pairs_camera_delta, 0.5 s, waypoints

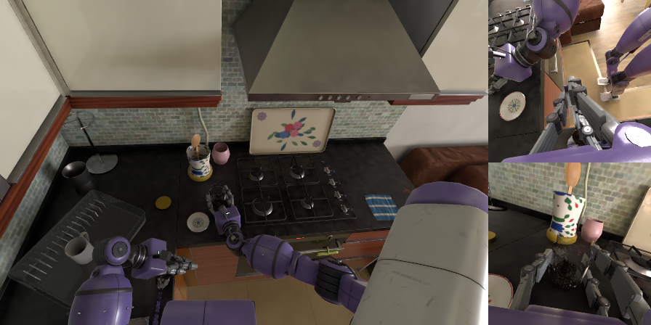R -113 147 1045, -36 -58 73, 93 -23 28, 68. L -190 333 788, 59 43 68, 15 77 -62, 9. Camera 931, 8 -65 -75

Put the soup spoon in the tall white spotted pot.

R: position x=+0 y=+3 z=+4 rotation rx=-0.6 ry=-0.3 rz=+0.0 grip=-9 | L: position x=-28 y=-18 z=-11 rotation rx=+5.0 ry=+4.9 rz=-17.4 grip=-2
